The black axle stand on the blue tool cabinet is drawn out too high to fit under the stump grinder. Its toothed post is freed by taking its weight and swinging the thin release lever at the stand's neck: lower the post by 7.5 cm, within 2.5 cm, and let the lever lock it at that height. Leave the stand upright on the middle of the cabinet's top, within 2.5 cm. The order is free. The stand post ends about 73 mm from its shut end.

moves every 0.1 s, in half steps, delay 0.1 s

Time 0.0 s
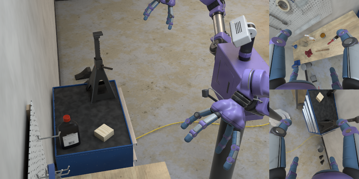C537 R537745753465590475434495575195t500390679i609500679m500609679r391500679 L563720468442573464447499585196t500610679i610500679m500390679r390500679

hold
Ri503500499r497500499
Ri513500494r487500494
Ri523500489r477500489
Ri526500486r474500486
Ri522500486r478500486
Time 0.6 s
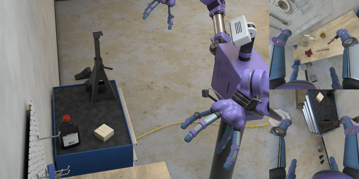C537 R537745753465590475435495575195t500390679i626500672m500609679r374500672 L563720468442573464447499585196t500610679i610500679m500390679r390500679

Ri515500488r485500488
Ri509500492r491500492
hold
hold
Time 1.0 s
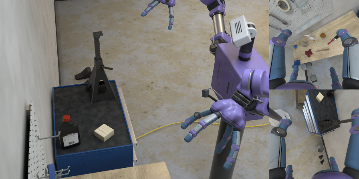C537 R537745753464590475435495575195t500390679i644500658m500609679r356500658 L563720468442573464447499585196t500610679i610500679m500390679r390500679

Lt500491504i495500502m500505502r505500502
Lt500455512i483498507m500517507r517499507
Lt500417508i445496512m499555512r555498512
Lt500391488i433495509m499567509r567497509
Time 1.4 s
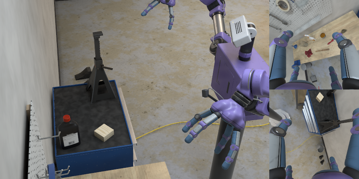C537 R537745753464590475435495575195t500390679i646500657m500609679r354500657 L563720468442573464447499585165t500583688i601499683m500399683r399500683

Lt500408472i436497502m499564502r564497502
Lt500446474i464498498m500537498r537498498
Lt500479486i494499500m500506500r506499500
Lt500494495i501500500m500500499r500500499
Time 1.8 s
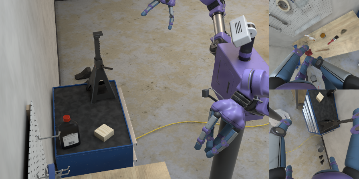C537 R537745753464590475435495575195t500390679i646500657m500609679r354500657 L563720468442573464447499585000t500477664i534495689m499466689r467496689

Lt500504503i495502491m500505491r505501491
Lt500513509i487504468m501508468r508503468
Lt500519513i497505450m501502450r502503451
Lt500515510i507503456m501497455r494503457
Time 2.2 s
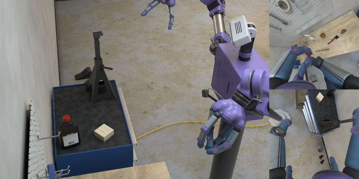C537 R537745753464590475435495575195t500390679i646500657m500609679r354500657 L563720468442573464447499585000t500481667i521498660m499466668r477499660

Li513502473m501504467r490501473
Lt500509504m500495492
Lt500506503i504500496m500495496r496500496
Rt500501500m500499500 Lm500496497r498500498
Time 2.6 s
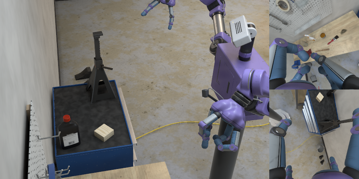C537 R537745753464590475435495575195t500390679i646500657m500609679r354500657 L563720468442573464447499585009t500497677i533500633m500468636r467500633

R496500498498500500500t500512500m500488500 L498504502502500500500
R488502495494500500500t500512500 L496510506506500502500
R476504491484502499500t500511500m500489500 L489524516512500503500m500500499
R463504486476502497500t500506499m500490499 L483538527518500505500
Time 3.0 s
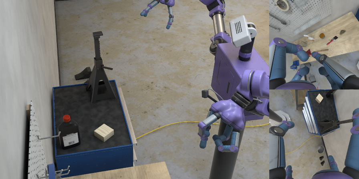C537 R535745752465589470435500576175t500403679i646500657m500597679r354500657 L562723469441574468447495584015t500500679i534500632m500466632r466500632

R453506484470504497500t500505500m500489500 L476548537522500505500
R451506480466506496500t500505500m500489500 L474554539526502505500
R449506480464506496500t500507500m500488500 L472552545528502505500
R447504481464506496500t500508500m500489500 L470552549530500505500
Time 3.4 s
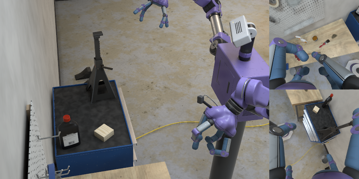C537 R526746748466582453438518576158t500408679i646500657m500586679r354500657 L557732477438576480448479583015t500500679i534500632m500466632r466500632

R449504482464506498500t500508500m500489500 L470552549530500503500
R451504482462506498500t500508500m500488500 L470550549528502503500
R451504482462506496500t500508500m500488500 L467548553528502501500
R451502482464506496500t500508500m500488500 L466548548528500499500
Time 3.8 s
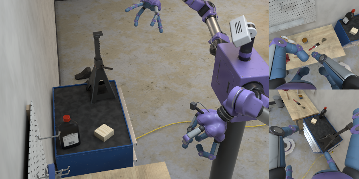C537 R514746742466565432442543569130t500420679i646500657m500570679r354500657 L549744490435576498449459575015t500500679i534500632m500466632r466500632

R455502484466506496500t500508500m500488500 L468548547528500499500
R457502486468504498500t500508500m500488500 L468544547526500499500
R459504484468504498500t500511500m500488500 L466542544526502499500
R459504486466506496500t500512500m500488500 L468542545526500497500
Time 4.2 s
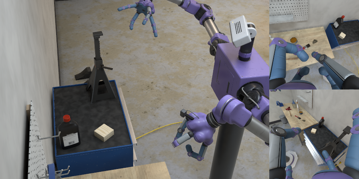C537 R505747739465550420445558560109t500429679i646500657m500558679r354500657 L543753499436576511448446567015t500500679i534500632m500466632r466500632

R455504484464506496500t500512500m500487500 L462544550528500497500
R457504484464506496500t500512500m500487500 L458544550528500495500
R459502484464504496500t500512500m500494500 L458542548528500495500
R457504484464506496500t500512500m500495500 L454542550528502493500
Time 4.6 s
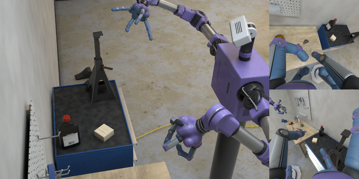C537 R497747735463528412450574545079t500444679i646500657m500543679r354500657 L535762510437573527447434554015t500500679i534500632m500466632r466500632

R459504484464506496500t500512500 L453542552526502493500
R463504484464508496500t500502499m500495498 L455540552526500493500
R461504486462508496500t500508497i497500503m500484494r503500503 L453538554526500493500
R463504484464508494500t500502499i501500500m500497499r499500500 L453538554526500491500
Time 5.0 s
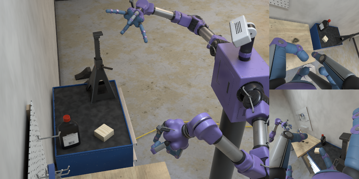C537 R488747732459505409454585525064t500455678i646500657m500539678r354500657 L525771522441569542444427540015t500500679i534500632m500466632r466500632

R463504484464508494500t500512497i496500503m500488496r504500503 L451538554526500491500
R465504484464510494500t500517494i492500506m500481491r508500506 L451536554526498491500
R469504484466510494500t500498502i501500499m500508503r499500499 L453534556526498491500
R469506486466512492500t500494504 L451534556526500491500
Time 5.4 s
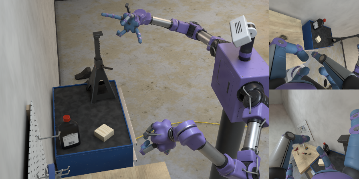C537 R479747728453481414460592501032t500470674i640500662m500522672r360500662 L513779536446562557438425522015t500500679i534500632m500466632r466500632

R471504487466512490500 L449534556525500489500
R473502489467512488500 L451532556525500489500
R472502491467512488500 L449532558523500489500
R474502491469514488500m500501500 L451534558523500489500
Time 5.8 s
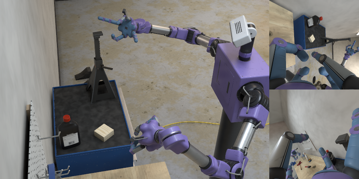C537 R473747726444464426467592481059t500461679i646500658m500539679r354500658 L503787549451554568432427509015t500500679i534500632m500466632r466500632

R476500491471514487500 L451532558523500487500
R476500491471514485500 L451532556523498487500
R478498493471516483500 L451530558521498487500
R482498495471516481500 L453532558521500487500
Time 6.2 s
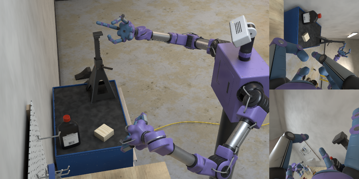C537 R468747725434457439473590465060t500461679i646500658m500540679r354500658 L493792560455548575426433498015t500500679i534500632m500466632r466500632

R482498497473514481500 L451530560521500487500
R482498497475514479500 L451532560519498485500
R484494497475514477500 L453530560519498485500
R486494499477514475500 L453530560519500485500
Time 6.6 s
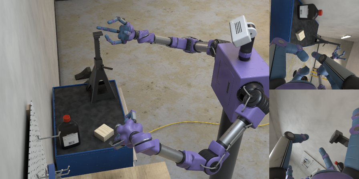C537 R464746725421457456482585450060t500461679i646500658m500540679r354500658 L483799573460540582419443488015t500500679i534500632m500466632r466500632

R488496501479512473500 L453530560519500485500
R490496504479512473500 L455528562517498485500
R492494504479512473500 L455528562515498487500
R492494504481510471500 L455528562515498485500
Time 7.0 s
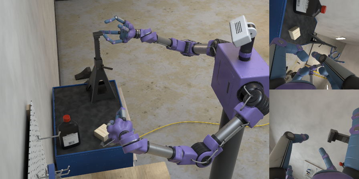C537 R461745726409470471495576436060t500461679i646500658m500540679r354500658 L472806589465532588412456481015t500500679i534500632m500466632r466500632

R494494506481508469500 L455528564517498485500
R498494506484508467500 L457526564515498485500
R498494506484508467500 L457528564515498485500
R498494508484506467500 L457526564513496485500
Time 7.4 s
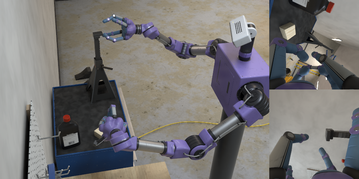C537 R460745727403486479506568427060t500461679i646500658m500540679r354500658 L464811601467527591408468477015t500500679i534500632m500466632r466500632

R499494512486504467500 L457526566513496485500
R501494514486504467500 L459526566513496485500
R501496512486502467500 L461526566513496485500
R501496512486502465500 L461526566511494482500
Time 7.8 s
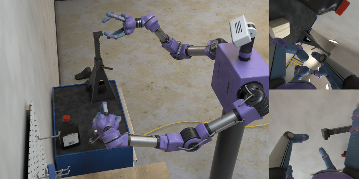C537 R459744730402507482519555419060t500461679i646500658m500540679r354500658 L455817616469521593406482472015t500500679i534500632m500466632r466500632

R501496514486502465500 L463524566511494482500
R501496516486502465500 L467524562509494484500
R503498518486500465500 L476522551507494486500
R503500518486500467500 L484516535504494490500
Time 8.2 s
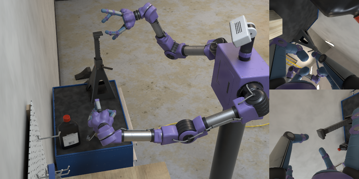C537 R460745733408533480532537413060t500461679i646500658m500540679r354500658 L447823631468518593405497468015t500500679i534500632m500466632r466500632

R503500518486500467500 L491508520
R501502518488502465500 L496504508500498498500
R501502520488502463500
R501504518488500465500
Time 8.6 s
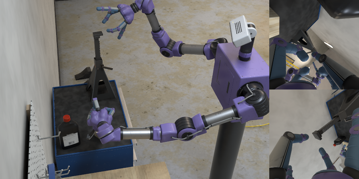C537 R461745736417550476538521410060t500461679i646500658m500540679r354500658 L445824634467517593406500466015t500500679i534500632m500466632r466500632

R501504520490500465500
R499502520492500468500 L500500500
R497500516495500474500
R498500510497500482500
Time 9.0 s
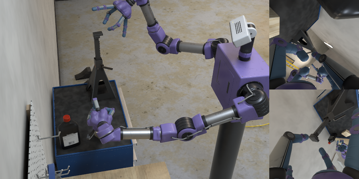C537 R462747741433568471542502409060t500461679i646500658m500540679r354500658 L445824634467518593406500466015t500500679i534500632m500466632r466500632

R498498506498500490500
hold
hold
hold
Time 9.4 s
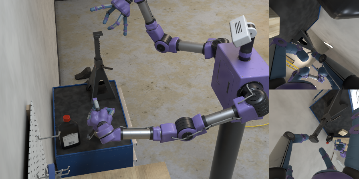C537 R461746741436571470542500409060t500461679i646500658m500540679r354500658 L445824634467518593406500466015t500500679i534500632m500466632r466500632

R500514496
R498530492
R495550488
R487564481t500505500m500495500
